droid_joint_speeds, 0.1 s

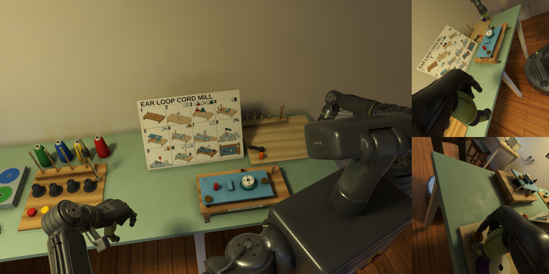R joints 71 62 -92 59 125 -88 -124, 415 -434 784, 0 0 -100, -40 91 0, 9, tips 15 29 124, 15 62 125, 6 44 69, -10 40 61, -21 39 55. L joints 75 99 -67 102 127 -80 -62, 331 431 996, -1 -1 -100, -40 92 0, 25, tips 15 -19 125, 15 -74 125, 7 -44 74, -10 -40 66, -21 -39 60. Torso joints 379. Base. Camera -144 405 1770, 63 -32 -71, -48 -88 -3

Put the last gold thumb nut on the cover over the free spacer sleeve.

[0.38, 0.03, -0.33, 0.53, 0.10, 0.15, 0.39, 1.00, 0.000, 0.000, 0.000, 0.000, 0.000, 0.000, 0.000, 0.000, 0.000, 0.000, 0.000, 0.000, 0.000, 0.000, 0.000, -0.01, 0.00, -0.02, 0.00, 0.00, 0.02, -0.01, 0.74, 0.000, 0.000, 0.000, 0.000, 0.000, 0.000, 0.000, 0.000, 0.000, 0.000, 0.000, 0.000, 0.000, 0.000, 0.000, 0.007, 0.000, 0.000, 0.00]
